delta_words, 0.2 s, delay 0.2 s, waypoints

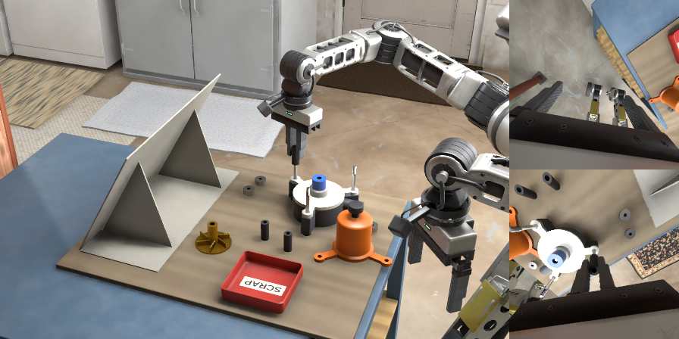R 82 821 1412, 0 100 0, -72 0 70, 16. L 267 729 856, 0 100 0, -31 0 95, 110. Base. Camera 963, -1 52 85, 100 1 0

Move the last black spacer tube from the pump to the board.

R left 6 up 38 away 37 ccw 19 close 16 L right 1 near 1 B500500500
